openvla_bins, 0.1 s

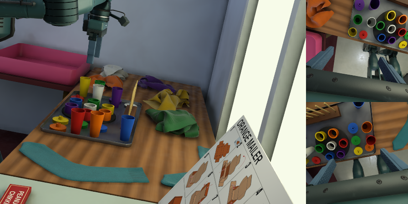R -193 -148 1352, -18 95 27, -4 27 -96, 110. L -261 -310 1669, -18 95 26, -1 26 -97, 110. Base. Camera 1292, 18 -95 -27

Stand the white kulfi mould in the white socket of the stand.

128 128 128 128 128 128 255 127 130 132 126 125 127 255 128 128 128
